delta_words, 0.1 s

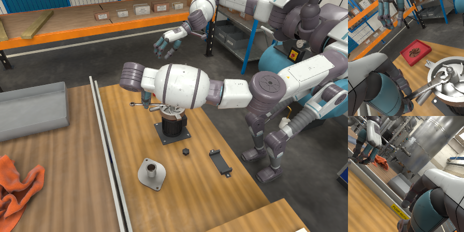R -48 570 1078, -45 89 -9, -75 -43 -51, 27, tips 21 34 153, 29 81 154, 5 82 155. L -113 637 769, 0 100 5, 2 5 -100, 10, tips 21 -42 153, 30 -72 155, 6 -72 154. Base. Camera 1528, 1 68 73, 100 -2 0

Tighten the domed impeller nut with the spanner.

R right 0t500500500i500500500m500500500 L left 9 up 1 near 2 tipaway 0 close 10t502481493i500509497m500507497 B500500500
